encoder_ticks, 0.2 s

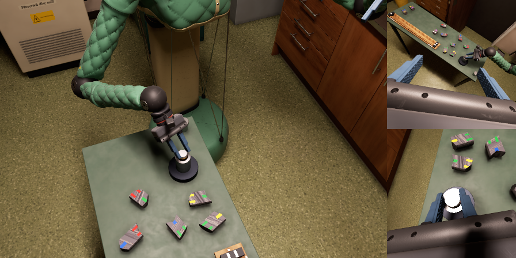R joints -5 33 4 133 -148 80 10, 627 -369 123, 66 13 -74, 19 -98 0, 31. L joints 72 28 -33 107 -88 89 -3, 742 35 623, 19 -76 -62, -96 -26 3, 110. Torso joints 803. Camera 1204 -659 1125, -51 30 -80, 50 87 0
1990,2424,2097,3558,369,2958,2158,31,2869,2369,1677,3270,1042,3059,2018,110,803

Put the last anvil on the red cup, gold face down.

1987,2423,2096,3554,367,2952,2155,24,2869,2369,1677,3270,1042,3059,2018,110,803
